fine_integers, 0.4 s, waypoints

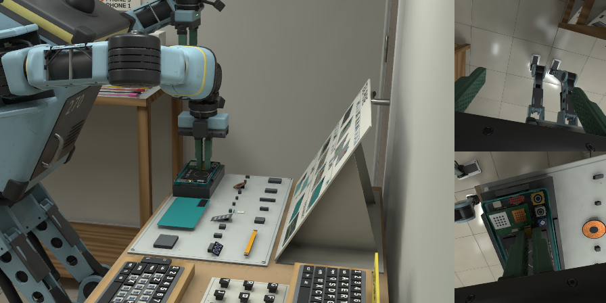R 439 -89 899, 1 1 -100, 100 -1 0, 7. L 329 231 1105, 0 0 -100, 0 -100 0, 110. Base. Camera 757 -1616 1405, -16 94 -29, 98 17 1
43926,-8875,89861,-22297,-22119,-124,714,32863,23073,110484,-31414,0,9,11000,0,0,0

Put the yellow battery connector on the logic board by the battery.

43929,-8868,89988,-22342,-22175,-40,1214,32868,23070,110510,-31413,1,10,11000,-3,4,3
